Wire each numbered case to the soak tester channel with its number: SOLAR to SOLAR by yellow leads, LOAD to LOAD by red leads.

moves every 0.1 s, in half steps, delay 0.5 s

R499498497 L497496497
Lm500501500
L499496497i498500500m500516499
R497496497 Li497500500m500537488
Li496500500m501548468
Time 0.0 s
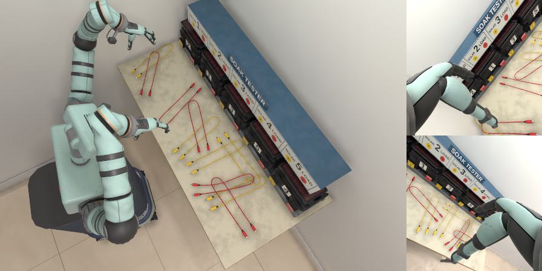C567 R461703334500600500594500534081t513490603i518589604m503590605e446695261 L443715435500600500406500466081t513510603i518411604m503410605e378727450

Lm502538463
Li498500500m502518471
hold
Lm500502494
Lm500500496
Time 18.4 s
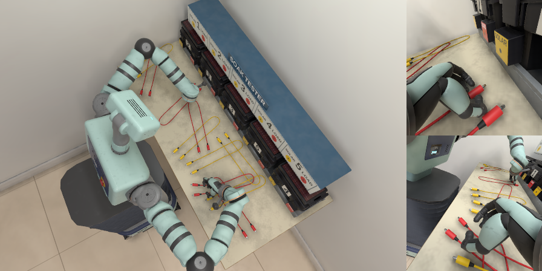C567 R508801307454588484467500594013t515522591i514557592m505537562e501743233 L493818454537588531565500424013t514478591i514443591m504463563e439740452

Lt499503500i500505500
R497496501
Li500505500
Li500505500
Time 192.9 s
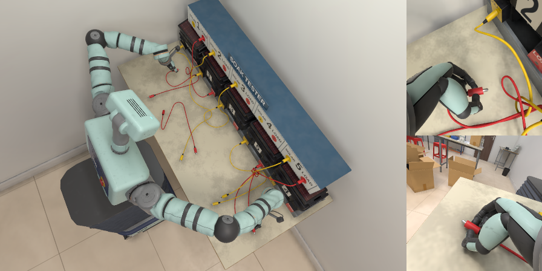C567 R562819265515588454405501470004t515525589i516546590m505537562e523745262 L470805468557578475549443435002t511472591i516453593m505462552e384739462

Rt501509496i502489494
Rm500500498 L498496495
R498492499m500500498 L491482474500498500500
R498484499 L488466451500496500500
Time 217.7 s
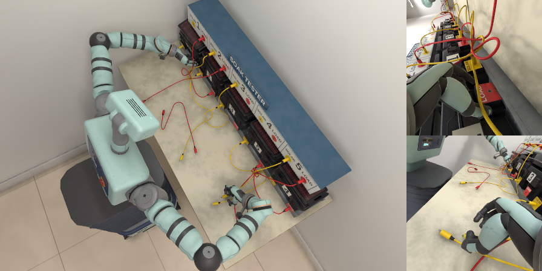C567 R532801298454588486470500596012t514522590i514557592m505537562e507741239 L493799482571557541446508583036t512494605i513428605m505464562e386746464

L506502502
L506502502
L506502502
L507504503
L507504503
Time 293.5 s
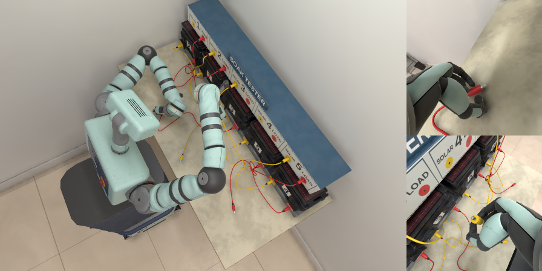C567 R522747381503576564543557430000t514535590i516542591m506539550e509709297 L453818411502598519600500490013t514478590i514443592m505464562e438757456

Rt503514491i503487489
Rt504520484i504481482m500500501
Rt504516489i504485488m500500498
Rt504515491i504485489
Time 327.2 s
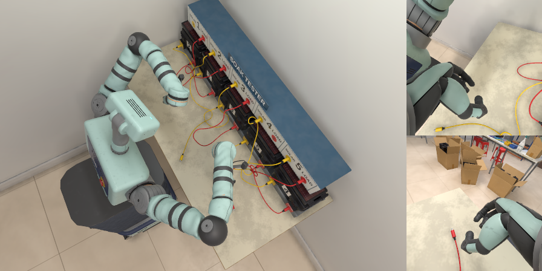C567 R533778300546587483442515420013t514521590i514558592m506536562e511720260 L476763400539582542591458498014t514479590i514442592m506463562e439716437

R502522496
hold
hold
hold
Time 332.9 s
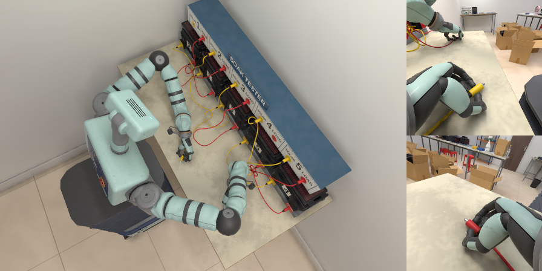C567 R541818289533584457420500440005t515525591i515551592m506536562e525743268 L480818348456574449424500566006t515474590i515448591m506463562e454747440

R497484501t503521488 L496486500501502498500i503514492m500500497
R495474502501502498500i505480485m500500497 L488480503503512497500t502485493m500500497
R494462504t504520488 L476474505503526497500i503514491
R493450506502502496500 L465466511504540495500t502487494i503514491m500500497
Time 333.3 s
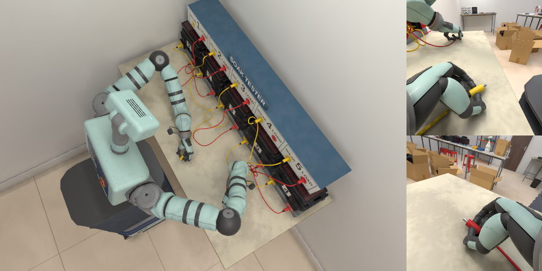C567 R541818289533584457420500440001t515528588i516548590m506536559e525743267 L480818348456574449425500566003t515473589i516452590m506463561e454747440

R492442508502504496500m500500498 L457464518504550495500t502490496i502511494
R493438510502504496500 L453466528502552494500t502488494i503513491m500500498
R494438513502502496500 L452474540502552494500t503485492i503515489m500500498
R494438515504498495500m500501498 L455482554502552496500t503483490i501517487
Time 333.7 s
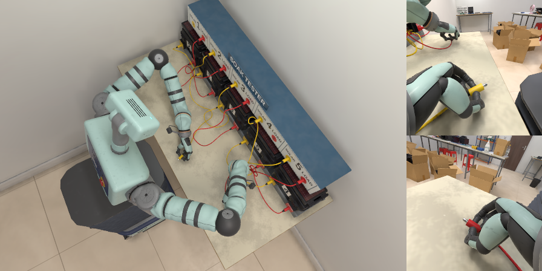C567 R540813290533584457420501440000t514530588i515548591m506536556e524740267 L477815348453576455431500573001t514471589i515452591m506463557e453743440

R493440517507496494500 L460490563502550496500t504481489i504519486m500499498
R494444519507494494500 L462496568502548496500t504479487i505520484
R495444522505492493500 L464500574502548496500
R497446523507490494500 L462500584502544496500
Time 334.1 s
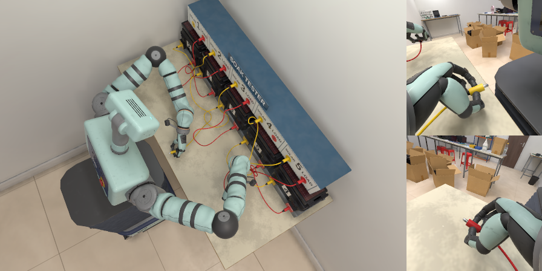C567 R539802292534584458419504442000t514530588i515548591m506536554e521735265 L468809354444579474459501591001t514471589i517452591m506463555e452740440

R496446524507490494500 L458498593502538496500
R495446526507490494500 L456496596501536498500
R497448527507490494500 L455492598501536498500
R498452525507488494500 L457492599501536498500
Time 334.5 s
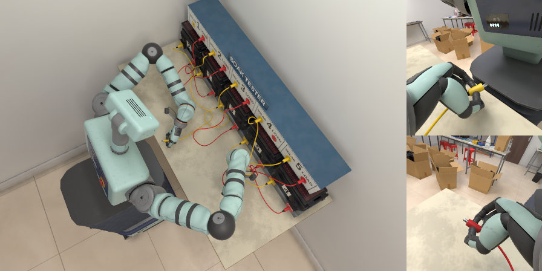C567 R539790296539584463421510439001t514530588i515548591m506537553e518728264 L460808369441581496494501600001t514471589i515452591m506462553e448739444

R499454523509484495500 L457492599501536498500
R498460521511478496500 L458492602502534496500
R498464519511474496500 L461492605502530494500
R499466517511474496500 L464490609505530493500
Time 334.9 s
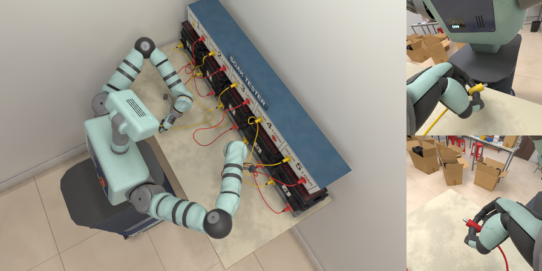C567 R539778302546584471427517434001t514530588i515548591m506537553e514722265 L451808390445583513523501597001t514470589i515452591m506462552e440737450

R499468517512472497500 L469486611505530493500
R499470517512472497500 L480480607503530493500e446492509
R503472519512472497500 L489474600502534490500e448498508
R504474521512472497500 L500468591501538487500e456496505
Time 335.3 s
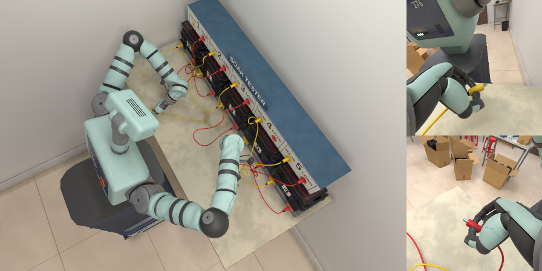C567 R539769307552584484438525426001t514530588i515548591m506537553e511717265 L443806412453584525546500589001t514470589i515452591m506462552e427733455

R504474521512472497500 L507462584498540484500e461492500
R504478521510472498500 L513454575498542484500e466490498
R506482522510470498500 L517448571498542484500
R507486518512468498500 L521444563498544484500
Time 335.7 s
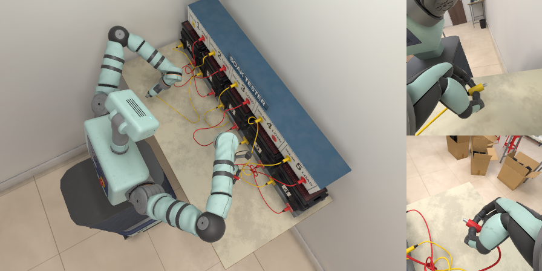C567 R539763312555583503455533417001t514530588i515548591m506537553e509715262 L437804437465587535564495576001t514470589i515452591m506462552e412731459

R506490516509466500500 L522444555499544482500e472490494
R507490514508466501500 L523442547499546482500e470502500
R509492515508466501500e506520485 L520442544497548481500e469506502
R509494515506466501500 L520444539497550481500e470506500
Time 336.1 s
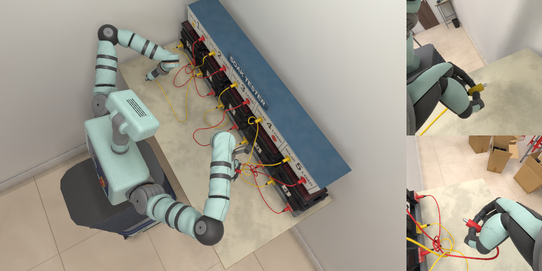C567 R540758318554581522475541412001t514530588i515548591m506537553e507715260 L441795455487591540583488554001t514470589i515452591m506462552e401729459

R509496515506464501500 L522446536499550482500e473510501
R509496515508464501500 L524448536499548482500
R512496514508466501500 L528450536500548480500
R512498514506466501500 L531456535502550479500
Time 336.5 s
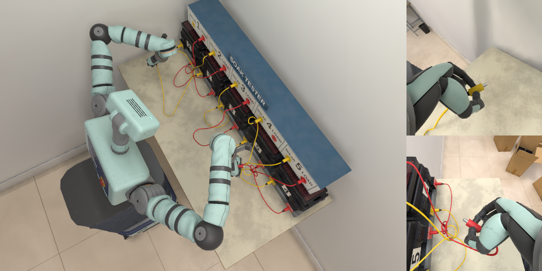C567 R542756323545579541497547412001t514530588i515548591m506537553e507718256 L447783467513592537594477524001t514470589i515452591m506462552e394728458

R512498514506466501500 L531462535502550479500
R513498514508466501500 L533468534504550480500
R517500516506468501500t505520488 L534474532507550479500
R523504523504474500500 L536478533508550477500
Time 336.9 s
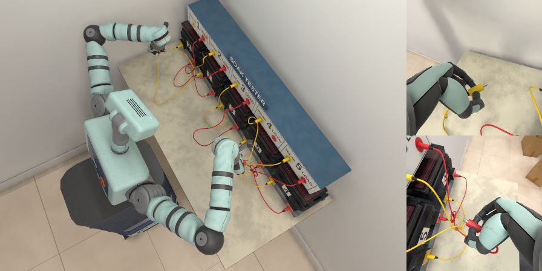C567 R544756327531577555521551417001t514530588i515548591m506537553e508721253 L453772475538589525593464490001t514470589i515452591m506462552e386729458

R530504531504484500500 L537480536506550476500
R534506532503492499500 L537482536505546478500
R535508530 L534486532506542481500
R530506522 L527488523505532485500t505480488
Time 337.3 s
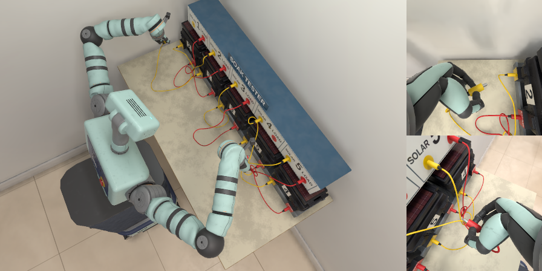C567 R548756332512575566543556429001t514530589i515548591m506537553e509725251 L462764483559580506572450452001t514470589i515452591m506462552e381732459

R520504513 L518490514503522488500
R509500504 L508492506501512492500t505481489i505519485
Lt504485493i504516489m500500499
Lt503489496i503512492
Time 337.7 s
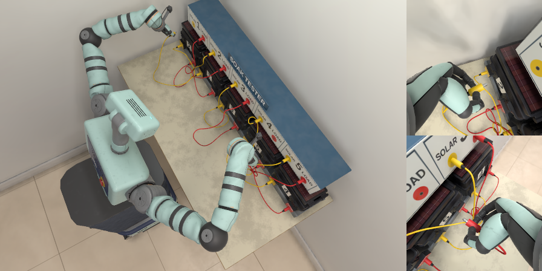C567 R554758338507574567549557433001t515529589i515548591m506537553e511725255 L470760490569571488546444431001t514470589i515452591m506462552e380734459

Lt501492497i502510494
L499498497t501492497
Lm500500501
R499498497 L500498496
